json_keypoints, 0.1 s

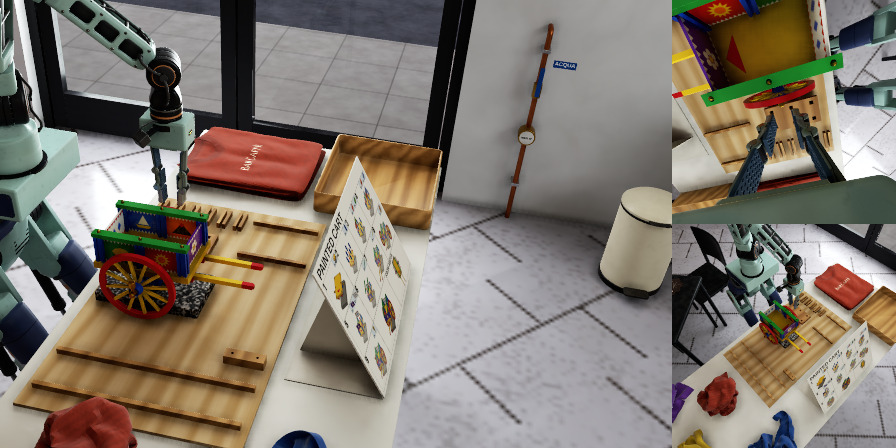R 396 0 183, 0 0 -100, -100 0 0, 29. Base. Camera 945 -1278 1070, -12 81 -57, 98 20 7
{"arm": {"points": [395.3, -0.3, 303.4, 420.2, -0.4, 183.5, 371.5, -0.4, 183.3]}, "base": [0.0, 0.0, 0.000]}

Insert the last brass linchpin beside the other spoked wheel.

{"arm": {"points": [395.7, 6.2, 358.6, 438.6, 6.1, 238.6, 353.1, 6.1, 238.5]}, "base": [0.0, 0.1, 0.000]}
